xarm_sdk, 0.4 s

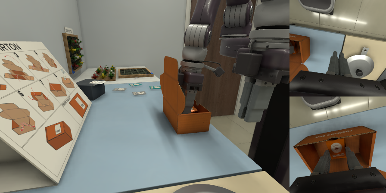R 424 85 49, 13 0 -99, 3 100 1, 44. L 380 296 121, 7 0 -100, 2 100 1, 6. Base. Camera 629 529 258, -16 -93 -34, -99 17 -2
right.set_servo_cartesian([424.3, 85.2, 48.7, 179.7, 7.2, 178.5])
right.set_gripper_position(399)
left.set_servo_cartesian([380.3, 295.8, 120.9, 179.7, 4.3, 178.7])
left.set_gripper_position(54)
base.move(0.0, 0.0, 0.0)

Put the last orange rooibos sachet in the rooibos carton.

right.set_servo_cartesian([425.0, 83.6, 47.8, 179.7, 7.2, 178.5])
right.set_gripper_position(385)
left.set_servo_cartesian([380.3, 295.9, 120.9, 179.7, 4.3, 178.7])
left.set_gripper_position(72)
base.move(0.0, 0.1, 0.0)
